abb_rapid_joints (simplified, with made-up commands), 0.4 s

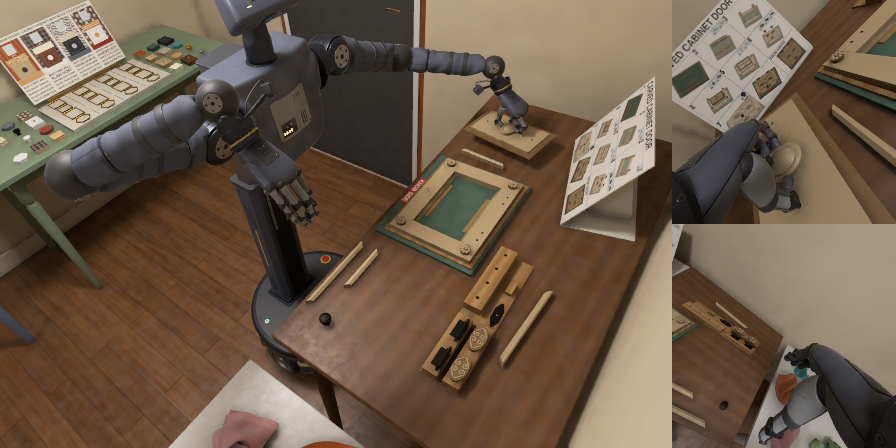R joints -4 110 42 126 102 -81 48, 401 -299 451, 0 0 -100, 100 0 0, 96, tips 15 -12 123, 21 106 124, 4 106 125, -13 107 122, -28 104 102. L joints 9 64 -2 63 87 -56 -42, 488 630 57, 0 1 -100, -98 17 1, 26, tips 16 -19 107, 16 -76 108, 6 -44 65, -10 -41 58, -21 -41 52. Torso joints 767. Base. Camera 919 -704 1052, -49 49 -72, 78 61 -11
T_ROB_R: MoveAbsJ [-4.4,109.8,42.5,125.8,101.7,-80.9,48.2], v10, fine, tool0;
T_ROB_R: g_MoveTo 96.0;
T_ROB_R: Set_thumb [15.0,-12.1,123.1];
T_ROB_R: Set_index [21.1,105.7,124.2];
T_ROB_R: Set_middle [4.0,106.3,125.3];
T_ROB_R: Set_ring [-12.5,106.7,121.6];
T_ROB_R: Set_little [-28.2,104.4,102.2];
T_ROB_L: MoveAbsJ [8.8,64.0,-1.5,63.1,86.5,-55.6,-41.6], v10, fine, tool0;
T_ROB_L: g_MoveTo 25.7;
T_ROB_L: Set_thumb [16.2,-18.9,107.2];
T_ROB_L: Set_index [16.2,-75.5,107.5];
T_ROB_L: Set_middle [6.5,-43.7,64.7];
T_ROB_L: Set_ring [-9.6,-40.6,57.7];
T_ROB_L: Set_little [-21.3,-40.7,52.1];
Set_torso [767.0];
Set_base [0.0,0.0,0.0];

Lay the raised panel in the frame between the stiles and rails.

T_ROB_R: MoveAbsJ [-4.3,109.6,42.5,125.9,101.7,-81.0,48.1], v10, fine, tool0;
T_ROB_R: Set_thumb [14.9,-12.0,123.1];
T_ROB_L: MoveAbsJ [6.1,64.3,-1.2,75.0,89.6,-60.9,-46.8], v200, fine, tool0;
T_ROB_L: g_MoveTo 10.8;
T_ROB_L: Set_thumb [17.0,-33.3,102.6];
T_ROB_L: Set_index [18.2,-60.5,102.3];
T_ROB_L: Set_middle [6.5,-44.7,62.7];
T_ROB_L: Set_ring [-9.7,-40.9,57.4];
T_ROB_L: Set_little [-21.0,-40.8,51.8];
